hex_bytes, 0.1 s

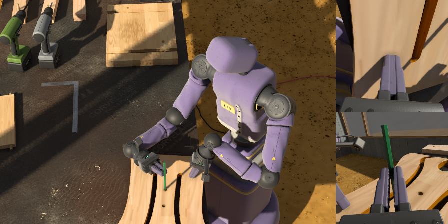R -26 1552 1171, 65 -21 -73, -75 -1 -66, 6. L 84 1625 1214, -37 92 -10, -93 -36 12, 0. Camera 2361, 0 73 69, 100 0 0

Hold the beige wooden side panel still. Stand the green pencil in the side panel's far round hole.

80080080080080080090E800800800800800800FFF
